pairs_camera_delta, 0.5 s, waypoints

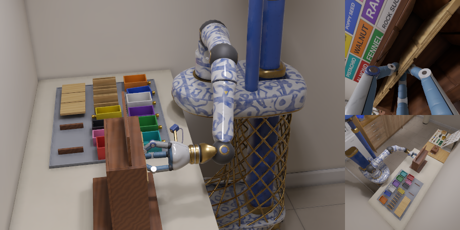R -99 127 1562, -99 6 -11, -1 84 55, 3, tips 0 -15 146, 4 4 145, -6 4 145. Base. Camera 1871, -3 -86 -50

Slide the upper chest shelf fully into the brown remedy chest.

position x=-4 y=+0 z=+0 rotation rx=-0.1 ry=+0.0 rz=+0.0 grip=+6 thumb thumb_x=+0 thumb_y=-4 thumb_z=+0 index index_x=+3 index_y=+2 index_z=+0 middle middle_x=-2 middle_y=+2 middle_z=+0 | base forward=+0 left=+0 turn_left=-0.1
